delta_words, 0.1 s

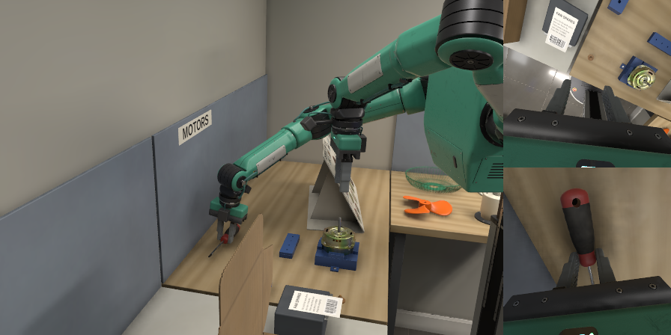R -80 697 1349, -12 99 4, 92 13 -37, 27. L 211 388 1028, -1 100 0, -1 0 100, 50. Base. Camera 1563, 0 32 95, 100 0 0

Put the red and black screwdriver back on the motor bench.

R up 1 close 27 L right 0 B500500500
